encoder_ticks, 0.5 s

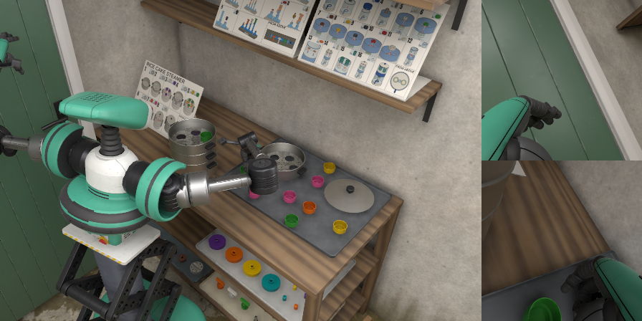R joints 109 56 -114 100 74 -41 30, 581 -203 866, -1 -2 -100, 92 39 -2, 40, tips 14 9 124, 14 85 126, 7 44 74, -10 40 66, -21 40 59. L joints 126 108 -16 124 82 -108 36, 149 471 1383, 72 30 -62, -44 -49 -75, 96, tips 15 12 123, 21 -106 124, 4 -106 125, -13 -107 122, -28 -104 102. Torso joints 215. Base. Camera -699 -896 2052, 68 38 -63, 49 -87 0
3291,2683,755,3189,2895,1577,2393,40,14,9,124,14,85,126,7,44,74,-10,40,66,-21,40,59,3485,3275,1867,3461,2976,824,2459,96,15,12,123,21,-106,124,4,-106,125,-13,-107,122,-28,-104,102,215,0,0,2048

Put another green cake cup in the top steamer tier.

3278,2679,753,3185,2881,1587,2402,41,15,9,124,15,85,126,7,44,74,-10,41,66,-21,40,59,3484,3275,1867,3461,2976,825,2459,96,15,12,123,21,-106,124,4,-106,125,-13,-107,122,-28,-104,102,215,0,0,2048
